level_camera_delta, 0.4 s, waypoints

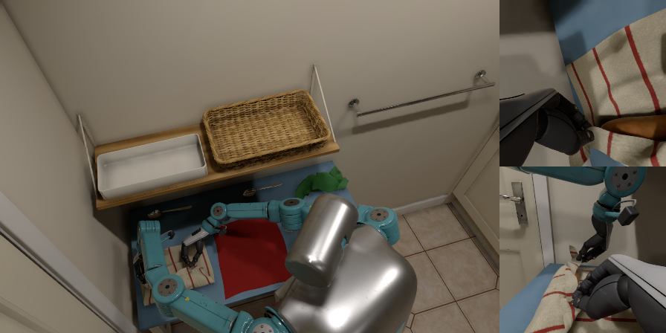R -261 1333 579, -7 71 -70, -98 -16 -7, 0, tips 15 46 122, 21 53 125, 6 52 124. L -410 1327 511, 24 67 -70, 80 -55 -25, 0, tips 17 -44 122, 20 -57 126, 4 -54 124. Base. Camera 1386, -3 79 61, 100 3 0

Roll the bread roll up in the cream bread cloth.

R498506504505503504501t505530483i498478489m499491495 L498505506501500500500t503469482i499526487m501511495 B500500500
